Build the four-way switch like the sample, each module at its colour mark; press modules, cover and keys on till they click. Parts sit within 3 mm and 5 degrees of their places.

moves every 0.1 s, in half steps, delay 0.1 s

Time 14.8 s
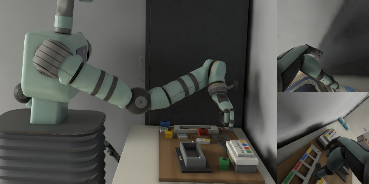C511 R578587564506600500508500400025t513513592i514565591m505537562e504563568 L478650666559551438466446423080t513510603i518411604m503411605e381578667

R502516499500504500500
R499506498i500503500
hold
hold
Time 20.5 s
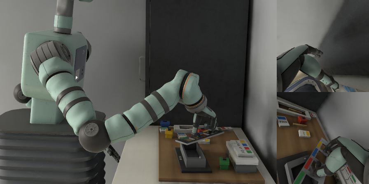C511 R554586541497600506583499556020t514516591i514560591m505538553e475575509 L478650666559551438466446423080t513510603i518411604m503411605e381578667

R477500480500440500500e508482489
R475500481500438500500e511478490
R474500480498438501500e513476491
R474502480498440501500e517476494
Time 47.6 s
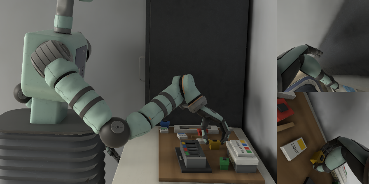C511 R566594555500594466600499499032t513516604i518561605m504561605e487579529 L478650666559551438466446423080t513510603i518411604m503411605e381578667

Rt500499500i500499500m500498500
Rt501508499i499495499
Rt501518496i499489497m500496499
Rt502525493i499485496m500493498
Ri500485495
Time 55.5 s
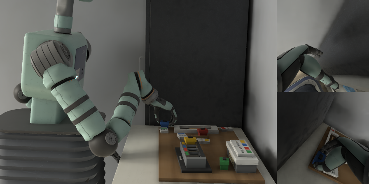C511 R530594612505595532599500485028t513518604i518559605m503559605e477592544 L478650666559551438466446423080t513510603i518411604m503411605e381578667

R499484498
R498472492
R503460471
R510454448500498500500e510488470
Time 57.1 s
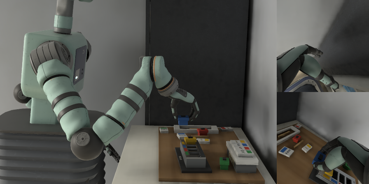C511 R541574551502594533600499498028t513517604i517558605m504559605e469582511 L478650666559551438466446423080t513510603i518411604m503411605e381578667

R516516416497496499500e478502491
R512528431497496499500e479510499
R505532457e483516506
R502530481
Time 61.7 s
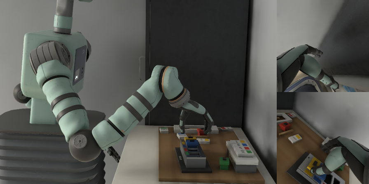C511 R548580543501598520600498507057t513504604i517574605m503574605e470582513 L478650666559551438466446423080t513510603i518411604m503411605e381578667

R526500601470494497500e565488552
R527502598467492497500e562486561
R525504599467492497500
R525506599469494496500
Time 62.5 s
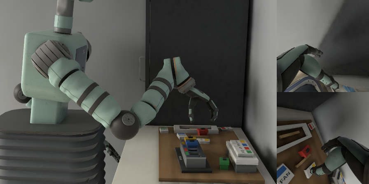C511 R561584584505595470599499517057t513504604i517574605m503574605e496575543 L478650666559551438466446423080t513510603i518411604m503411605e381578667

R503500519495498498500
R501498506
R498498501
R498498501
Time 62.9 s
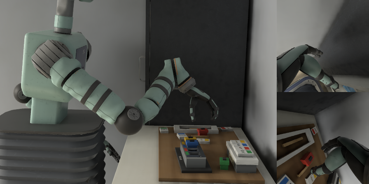C511 R562584588507594466598499518057t513504604i517574605m503574605e497574545 L478650666559551438466446423080t513510603i518411604m503411605e381578667

hold
R497500499t500503500i501498500m500497500
R497512499t500506500i501495500m500495500
R497522499500502500500m500495500
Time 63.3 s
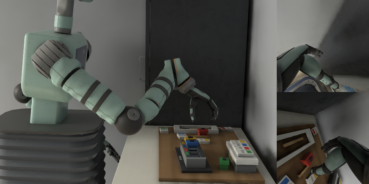C511 R562586588507594466598499518053t513506604i518572605m503572605e496575544 L478650666559551438466446423080t513510603i518411604m503411605e381578667

R497528499500504500500t500505500i500495500m500495500
R497528499t500505500i500495500m500495500
R497524499500502500500i500495500m500495500
R497520499t500504500i500495500m500495500
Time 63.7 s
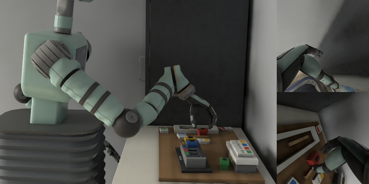C511 R562592588506594466599500515041t513512604i518566605m504566605e494577544 L478650666559551438466446423080t513510603i518411604m503411605e381578667

R498512501t500504500i500495500m500495500
R500506500t500504500i500495500m500495500
Rt500504500i500495500m500495500
R497498499t500504500i500495500m500495500
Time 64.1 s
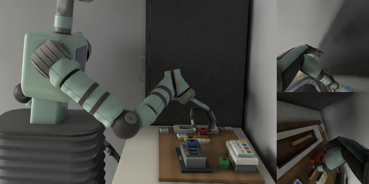C511 R562594588506594466599500515033t513516604i518561605m504561605e494577544 L478650666559551438466446423080t513510603i518411604m503411605e381578667

Rt499500500i500499500m500499500
Rt500509499i499495499m500498499
Rt501519496i499489497m500495498
Rt502526492i499485495m500492497
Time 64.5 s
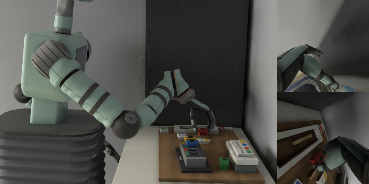C511 R562594588506594466599500515030t513516605i518559605m503560605e494577543 L478650666559551438466446423080t513510603i518411604m503411605e381578667

hold
Rt502525492i500483495m500490497
Rt502524493
hold
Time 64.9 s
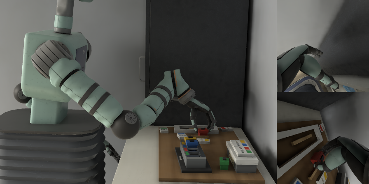C511 R562594588506594466599500515028t513518604i518559605m503559605e494577543 L478650666559551438466446423080t513510603i518411604m503411605e381578667

hold
R497498499
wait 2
R498484496
R495468491
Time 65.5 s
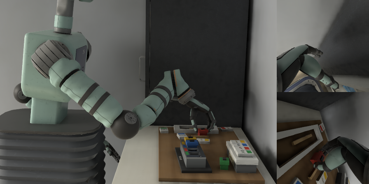C511 R562593588506594466599500515028t513518604i518558605m503559605e494577543 L478650666559551438466446423080t513510603i518411604m503411605e381578667

R489454470500502500500e501494484
R483446444500504500500
R479446423500506500500
R475452410500506500500
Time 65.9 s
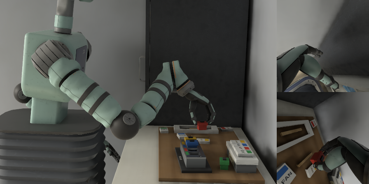C511 R559583577505594466599499513028t513518604i518558605m503559605e493577538 L478650666559551438466446423080t513510603i518411604m503411605e381578667

R471456403498506501500
R470462401498508501500e473502446
R471470398498508501500e470500441
R471476398498508501500
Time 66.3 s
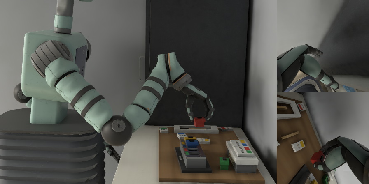C511 R552575555503594466600500508028t513518604i518558605m503559605e486578526 L478650666559551438466446423080t513510603i518411604m503411605e381578667

R470484396498508501500
R471492398498508501500
R473508406500508500500
R477524420499506498500
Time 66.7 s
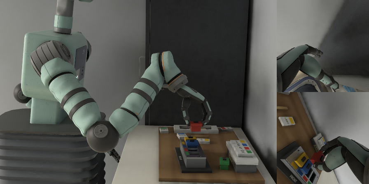C511 R546575533501594466600500503028t513518604i518558605m503559605e476578513 L478650666559551438466446423080t513510603i518411604m503411605e381578667

R483534448497504499500
R490534476
R497526495
R500514500
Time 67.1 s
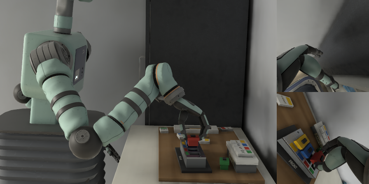C511 R544582525501594465600499501028t513518604i518558605m503559605e468580509 L478650666559551438466446423080t513510603i518411604m503411605e381578667

R499506503
hold
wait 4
R499494503
hold
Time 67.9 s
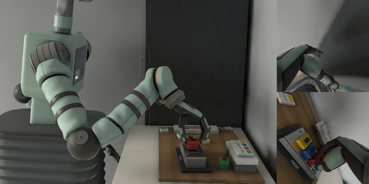C511 R544584525501594465600499501028t513518604i518558605m503559605e467580509 L478650666559551438466446423080t513510603i518411604m503411605e381578667

hold
hold
R499498503501498497500
R499502503500496496500
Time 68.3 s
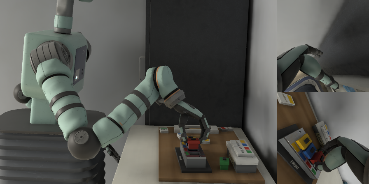C511 R545584526502594465600499502028t513518604i518558605m503559605e467580509 L478650666559551438466446423080t513510603i518411604m503411605e381578667

R498504501
R498506501
R498506501
R498508501
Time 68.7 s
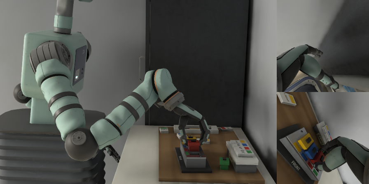C511 R545585526503594465600497503028t513518604i518558605m503559605e466581508 L478650666559551438466446423080t513510603i518411604m503411605e381578667

R498508501
R498508501
R498510501
R498510501
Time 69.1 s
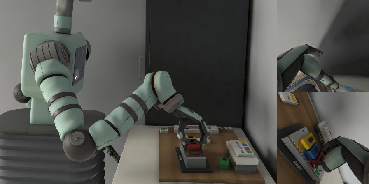C511 R545587526503594465600497503028t512518604i518558605m503559605e465581508 L478650666559551438466446423080t513510603i518411604m503411605e381578667

Rt504525492i499484495m501490497
hold
hold
R498500501t502513497i500492498m500495498
R498496501t499500500i501500500m499500500
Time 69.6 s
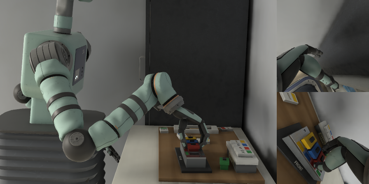C511 R545587526504594465600497503028t512518604i518559605m504559605e464582508 L478650666559551438466446423080t513510603i518411604m503411605e381578667

Rt500499500i500501500m500501500
Rt500499500i500501500m500501500
R498496501t500499500i500502500m500502500
R499492503t500498500i500503500m500503500
R499482503t500492500i500508500m500508500
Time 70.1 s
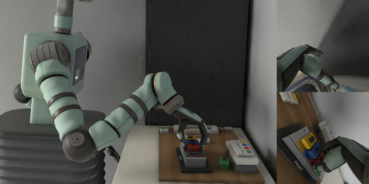C511 R545587526503594465600497503033t512515604i518561605m503561605e464582508 L478650666559551438466446423080t513510603i518411604m503411605e381578667

R500472500500496500500t500488500i500512500m500512500
R508466494500480500500t501491500
R515468490500462500500
R520478486500450500500
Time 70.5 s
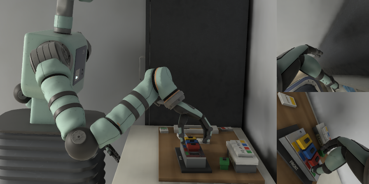C511 R546583525505594465600498509053t512506605i518572605m503572605e466579507 L478650666559551438466446423080t513510603i518411604m503411605e381578667

R523490484500446500500
R523496484500446500500e495488487
R523498484500444500500e502492495
R523500484500444500500
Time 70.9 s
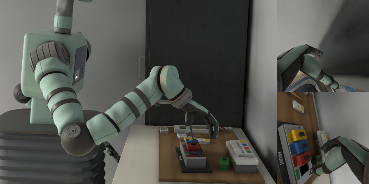C511 R552581521519594471586498551057t513504605i518573605m503574605e465574501 L478650666559551438466446423080t513510603i518411604m503411605e381578667

R523502484500444500500
R523504484497444499500
R525504483497444499500e533484508
R525506483498444501500e542480512
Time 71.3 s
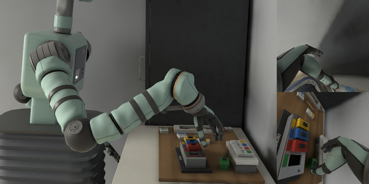C511 R558582518529594481557499582057t513504605i518573605m503574605e470570501 L478650666559551438466446423080t513510603i518411604m503411605e381578667

R524506486498446501500
R519504488499456498500
R513502491499466498500
R507500496497478499500
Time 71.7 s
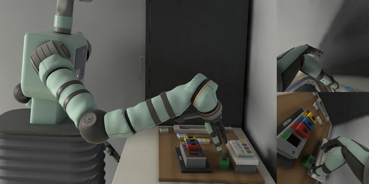C511 R563584515534594493523498597057t513504605i518573605m503574605e479565504 L478650666559552438466446423080t513510603i518411604m503411605e381578667

R504498498498488501500
hold
hold
hold
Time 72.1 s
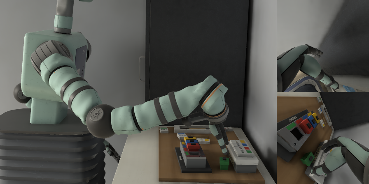C511 R564584514534594496515499599057t513504605i518573605m503574605e481563504 L478650666559551438466446423080t513510603i518411604m503411605e381578667

R499510503499504498500t500503500i499497500m500497500
R499524503499506498500t500505500i499495500m500495500
R499530503500506500500i500495500m500495500
R501528502500506500500t500505500i500495500m500495500
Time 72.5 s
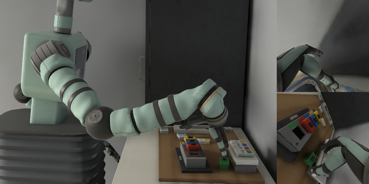C511 R564588514535594495517499598050t513507605i517570605m503571605e480566505 L478650666559551438466446423080t513510603i518411604m503411605e381578667

R499524503t500504500i500495500m500495500
R497518504t500504500i500495500m500495500
R498510501t499504500i500495500m500495500
R498504501t499504500i500495500m500495500
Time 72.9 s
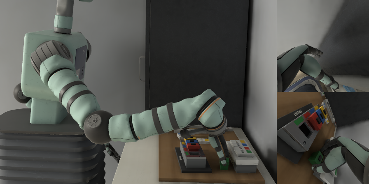C511 R564594514534594494520499598040t513512605i518564605m503565605e479568506 L478650666559551438466446423080t513510603i518411604m503411605e381578667

R499500503t500504500i500495500m500495500
Rt500504500i500495500m500495500
Rt500505500i500495500m500495500
Rt500501500i500499500m500499500
